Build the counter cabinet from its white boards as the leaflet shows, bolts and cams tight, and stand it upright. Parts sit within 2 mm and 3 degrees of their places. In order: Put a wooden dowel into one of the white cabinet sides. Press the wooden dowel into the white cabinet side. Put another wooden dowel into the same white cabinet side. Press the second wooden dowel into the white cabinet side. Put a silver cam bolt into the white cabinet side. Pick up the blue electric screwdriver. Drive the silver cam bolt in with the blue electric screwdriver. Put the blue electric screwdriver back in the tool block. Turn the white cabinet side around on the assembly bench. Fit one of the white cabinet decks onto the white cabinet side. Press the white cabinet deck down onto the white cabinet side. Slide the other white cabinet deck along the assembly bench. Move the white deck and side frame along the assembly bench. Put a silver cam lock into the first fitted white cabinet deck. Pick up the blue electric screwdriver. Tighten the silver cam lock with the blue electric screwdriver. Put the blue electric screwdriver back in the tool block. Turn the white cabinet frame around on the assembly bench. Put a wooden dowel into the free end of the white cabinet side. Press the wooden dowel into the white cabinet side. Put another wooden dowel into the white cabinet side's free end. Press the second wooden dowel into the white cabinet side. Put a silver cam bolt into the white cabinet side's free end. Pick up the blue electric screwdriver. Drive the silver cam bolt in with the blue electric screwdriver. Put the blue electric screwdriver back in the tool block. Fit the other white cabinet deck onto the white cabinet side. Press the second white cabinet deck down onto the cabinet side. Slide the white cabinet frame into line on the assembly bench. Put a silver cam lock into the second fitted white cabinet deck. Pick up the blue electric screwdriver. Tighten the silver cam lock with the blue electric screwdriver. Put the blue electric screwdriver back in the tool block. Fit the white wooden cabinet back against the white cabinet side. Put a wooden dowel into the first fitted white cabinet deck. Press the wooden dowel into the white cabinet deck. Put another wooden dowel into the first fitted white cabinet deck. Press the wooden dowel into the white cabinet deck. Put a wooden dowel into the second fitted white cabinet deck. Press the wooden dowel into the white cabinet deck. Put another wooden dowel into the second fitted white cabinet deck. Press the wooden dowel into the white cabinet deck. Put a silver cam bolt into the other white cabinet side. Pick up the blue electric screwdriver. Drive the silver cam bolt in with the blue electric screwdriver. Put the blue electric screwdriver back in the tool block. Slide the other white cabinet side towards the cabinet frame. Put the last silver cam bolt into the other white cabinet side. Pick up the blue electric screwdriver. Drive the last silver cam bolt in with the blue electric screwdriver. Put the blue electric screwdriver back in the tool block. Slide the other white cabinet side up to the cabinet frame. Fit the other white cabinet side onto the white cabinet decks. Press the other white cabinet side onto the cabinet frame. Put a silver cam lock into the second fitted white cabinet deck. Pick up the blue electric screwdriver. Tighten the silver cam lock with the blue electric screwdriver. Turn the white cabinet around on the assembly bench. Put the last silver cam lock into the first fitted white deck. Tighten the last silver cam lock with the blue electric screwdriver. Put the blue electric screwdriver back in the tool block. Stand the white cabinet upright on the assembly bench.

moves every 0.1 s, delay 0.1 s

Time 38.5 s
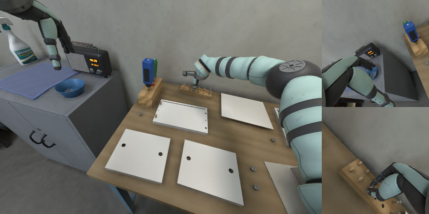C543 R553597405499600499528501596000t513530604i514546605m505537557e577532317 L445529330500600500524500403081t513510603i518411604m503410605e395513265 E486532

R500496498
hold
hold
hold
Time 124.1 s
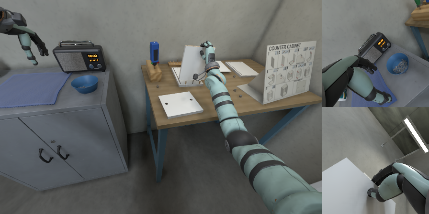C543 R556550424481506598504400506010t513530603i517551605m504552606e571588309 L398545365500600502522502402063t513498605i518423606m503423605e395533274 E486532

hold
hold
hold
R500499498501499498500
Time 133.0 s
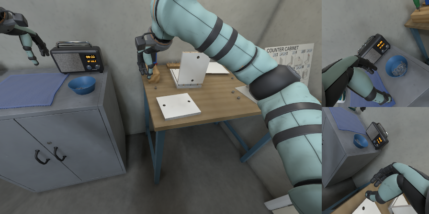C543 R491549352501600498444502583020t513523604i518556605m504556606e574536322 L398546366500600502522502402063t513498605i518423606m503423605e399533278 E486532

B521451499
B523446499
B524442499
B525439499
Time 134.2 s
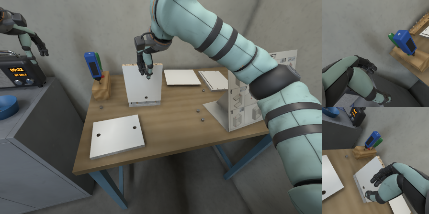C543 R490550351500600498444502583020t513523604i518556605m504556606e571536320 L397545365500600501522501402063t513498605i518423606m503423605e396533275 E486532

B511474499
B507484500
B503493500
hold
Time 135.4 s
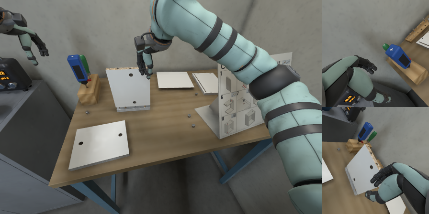C543 R490550351500600498444502583020t513523604i518556605m504556606e570536319 L398545365500600502522502402063t513498605i518423606m503423605e395533275 E486532

R500493507t500506499i500496499m500496499 L524488500500505500500t500490500i500509500m500510500
R499492512t500501500i500499500m500499499 L540487502500507500500t500488500i500511500m500512500
R498491517501500500500t501507498i500495499m500497499 L552489502500508500500t500489500i500511500m500512500
R497492520t500498501i500501501m500501501 L558492502500508500500t500489500i500511500m500512500
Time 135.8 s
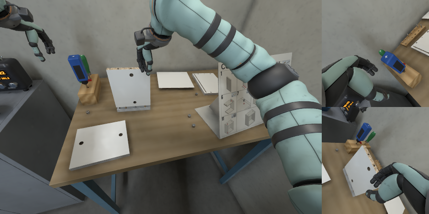C543 R490547355500600498444502583015t513526604i518554605m504554605e567535320 L410542366500600501514501401044t513489605i517432606m503433606e400531278 E486532

R497493520 L559495502499507500500t500490500i500512500m500508500
R497494519 L558497502499507500500t500491500i500506500m500506500
R497495518502500500500i500501500 L558498502500508500500t500497500i500505500m500504500
R497497518 L558502502500508500500t500499500m500501500
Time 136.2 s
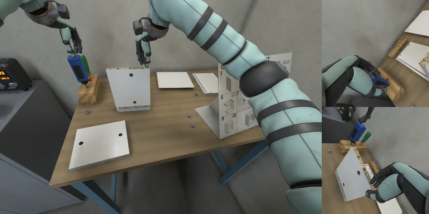C543 R488545365501600498444502583017t513525604i518554606m504555606e561534320 L435540367500600500502500400023t513478605i517443606m503443606e410529284 E486532

R497498517 L555505502500508500500t500496499i500506499m500503499
R498501513 L543510501500507499500t500498500i500501500m500501500
R498503508 L529513500500506499500m500501500
R498502504 L514509499
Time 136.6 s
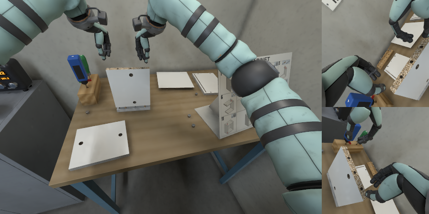C543 R487545372501600499444501583018t513524605i518555605m504555606e556535320 L457544369500600500491500400018t513476604i517447605m503445605e419531288 E486532

hold
R499498498501500500500
hold
R501499498 L500499498
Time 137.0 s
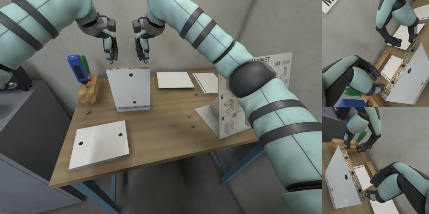C543 R486546373501600500444500583018t513524605i518555605m504555606e556535320 L459546369500600500490500401018t513476605i517445606m503445605e419532288 E486532

R501503498 L499503498
R500507498 L499508498
R500509498 L499510499
R500510498 L499510499
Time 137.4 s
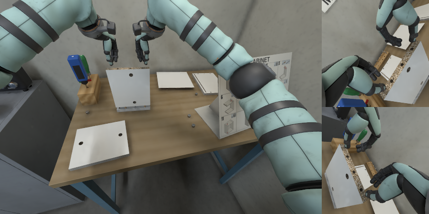C543 R486548373501600500444500583018t513524605i518555605m504555606e557537321 L459548369500600500490500401018t513476605i517445606m503445605e418534288 E486532

R500508498 L500508498
R500507498 L501507498
R500509499 L500508499
R500510501 L500510500
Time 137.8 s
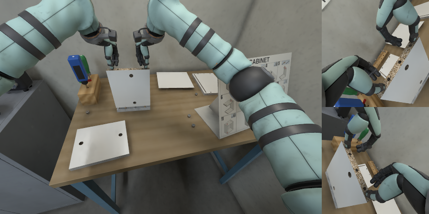C543 R486552373501600500444500583016t512526604i518555605m504555606e558539322 L458552369500600500490500401017t512475604i517445606m503445605e417536289 E486532

R500512502t501497501 L500513501
R499514502 L500514502t501504501
R499516502t501495501 L499516502
R500518503t502494502 L499517503t502506502
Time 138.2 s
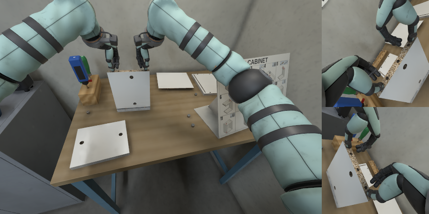C543 R486553374500600500444500583014t511528603i518555605m504555606e558541323 L458554370500600500490500401014t511472603i517445606m503445605e416538290 E486532

R499518504t503492502 L499518504t502508503
R499518504t503491503 L500518505t502510503
Rt504489503 Lt503512503
Rt504487504 Lt504513504
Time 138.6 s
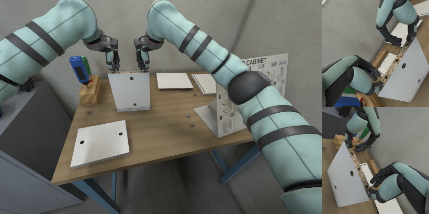C542 R486555374500600500444500583012t511530602i518555605m504555606e558542324 L458555370500600501490501401012t511470602i517445606m503445605e416539292 E486532

R498516506t505486504 L499516506t504515504
Rt505485504 Lt505516504
Rt505484504 Lt505517504
R498516505500500500500t505484504 Lt506517504
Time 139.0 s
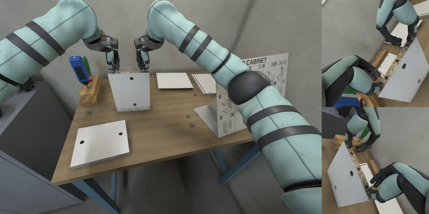C542 R486555374500600500444500583013t512529603i518555605m504555606e558542324 L458555370500600500490501401013t511471603i517445606m503445605e416538292 E486532

Rt505483503 Lt506518503
R499517505t505485502
hold
Rt501495501
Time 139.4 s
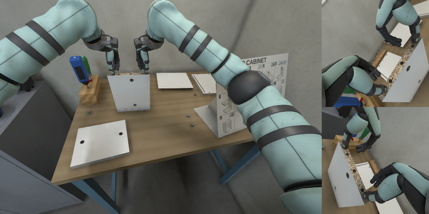C542 R486555374500600500444500583028t517514606i518555605m504555606e557542325 L458555370501600500490500401028t515486606i517445606m503445605e417538292 E486532

Rt499502501 Lt501499500
Rt498509500 Lt501490500
Rt496517500 Lt500482500
Rt494523499 Lt499476500
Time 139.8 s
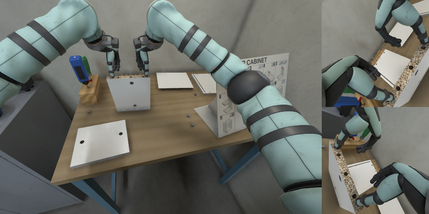C543 R486555373501600498444502583040t522502606i518555605m504555606e557541324 L458556370501600498490498401041t518499605i517445606m503445605e417538292 E486532

Rt493526498 Lt499472499
Rt493528497 Lt498470497
Rt493527495 Lt498472495
Rt496519496 Lt500481495
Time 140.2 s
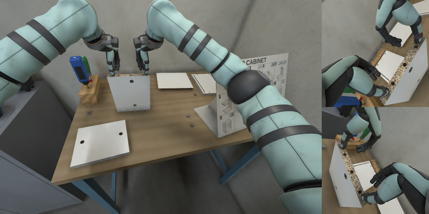C542 R486555374501600499444502583017t513525604i518555605m504555606e557542325 L458555370500600498490498401017t513474604i517445606m503445605e417538292 E486532

Lt502494498
Rt501504500 Lt503497500
R498509508t502500501 L499509508t503500501
R498499508t503498502 L499499508t504503502
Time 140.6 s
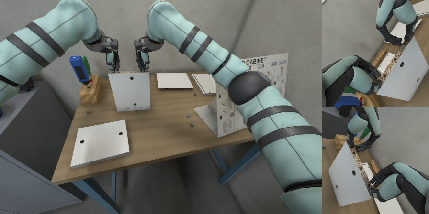C542 R486555374500600500444500583008t509534601i518555605m504555606e558542325 L458555370500600500490500401008t511465601i517445606m503445605e416539292 E486532

R499489507t504497502 L499489507t504504502
R500479502t503496502 L500479503t503505502
R501477495t502493502 L502476495t500507502
R501486492t500493501 L502485491t498506502
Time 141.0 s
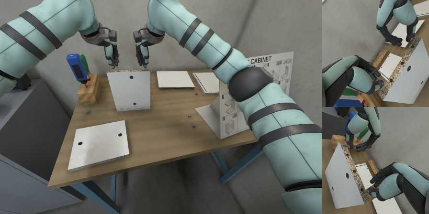C543 R486549372501600499444501583012t513530604i518555605m504555606e558536319 L459550369500600499490499401012t515470603i517445606m503445605e419533287 E486532

R501495495 Lt498505501
hold
hold
hold
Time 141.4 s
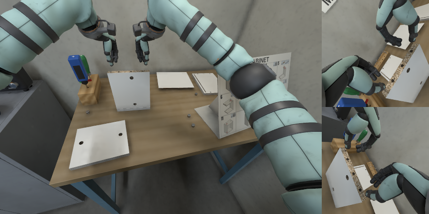C543 R486548373500600500444500583018t513524605i518555605m504555606e557536321 L458548369500600500490500401018t513476605i517445606m503445605e418533289 E486532

hold
R500500498 L500500498
R500501498 L500501499
hold
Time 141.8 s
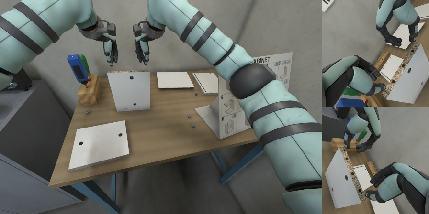C543 R486548373500600500444500583018t512524605i518555605m504555606e557537321 L458548369500600500490500401018t513476605i517445606m503445605e418533288 E486532

hold
R500500500
hold
B500495500
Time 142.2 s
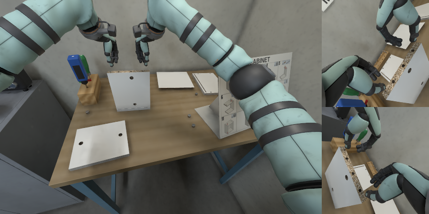C543 R486548373500600500444500583018t512524605i518555605m504555606e557537320 L459549369500600500490500401018t513476605i517445606m503445605e419534288 E486532

B500482500
B499467500
B498455500
B498447500
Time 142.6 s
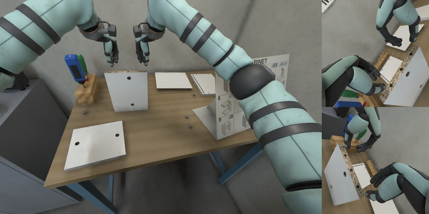C543 R487548373501600500444500583018t512524605i518555605m504555606e564537322 L460549369501600500490500401018t513476605i517445606m503445605e425533290 E486532

B499444500
B499447500
B499456500
B499469500
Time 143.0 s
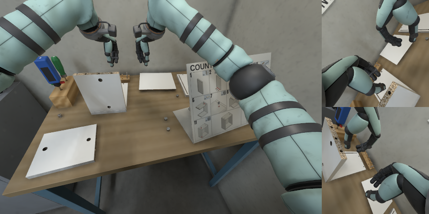C543 R486549373500600500444500583018t512524605i518555605m504555606e557537321 L458549369500600500490500401018t513476605i517445606m503445605e419534288 E486532

B500484500
hold
hold
hold
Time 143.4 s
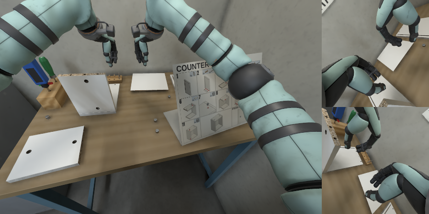C543 R485548373500600500444500583018t512524605i518555605m504555606e556537320 L457549369500600500490500401018t513476605i517445606m503445605e417534288 E486532

hold
hold
hold
hold
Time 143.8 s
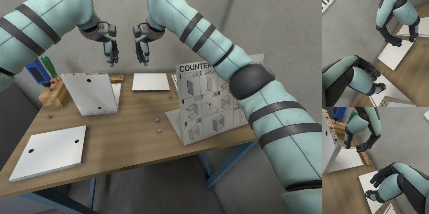C543 R486548373500600500444500583018t512524605i518555605m504555606e557537320 L458549369500600500490500401018t513476605i517445606m503445605e418534288 E486532

hold
L498499498
L500498498i500501500
R504494495 L500492496500503500500t500501500i500499500m500499500
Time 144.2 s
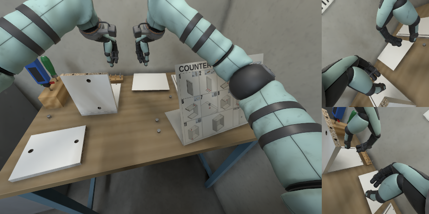C543 R486549373500600500444500583018t512524605i518555605m504555606e557537321 L458549369500600500490500401018t513476605i517445606m503445605e419534288 E486532

R510488490500499500500 L497482492499509501500
R517483484 L490481481499516502500
R524481476500499500500 L483488467498523502500
R528482472500498500500 L477501458497527502500
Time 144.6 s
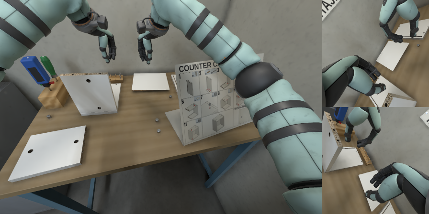C543 R491544368500600500443500582018t512524605i518555605m504555606e565534319 L455543363498600499472499404020t513477605i518444606m503445605e412533285 E486532

R529483471 L475515455497527502500
R530484470499499500500 L475527456497525502500
R531485471499499500500 L476534458496524502500
R532487471499498500500 L479539461496523502500
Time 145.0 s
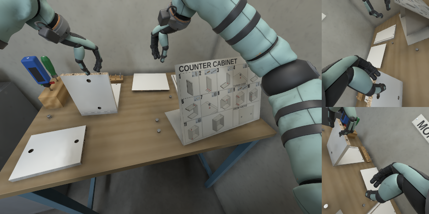C543 R504537356500600501442499581018t512524605i518555605m504555606e581531316 L445551345494600498438494422020t513477605i518444606m503444605e394544276 E486532

R531487470 L481542464496521501500
R531488470499499499500 L482544466497520501500
R532489470499498499500 L483547468497519502500
R532491469 L485550471497518502500e489535479
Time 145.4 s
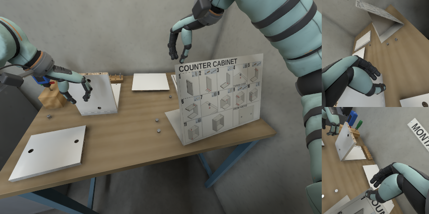C543 R518532343500600501440499580018t512524605i518555605m504555606e595527308 L436570330490599497417490445020t513477605i518444606m503444605e384558265 E486532

R533493470499499500500 L487551475497517501500e494537481
R528498474499498500500 L491546481497515501500
R520505481 L495538488498512501500
R512506489 L497524494499507501500
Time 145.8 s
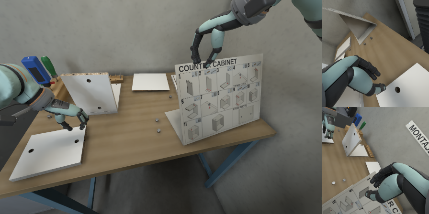C543 R530531332500600501438499578018t512524605i518555605m504555606e607526298 L431591321488599496407487467020t513477605i518444606m503444605e382571258 E486532

L499509498
L500501499
R500499499
R500499498
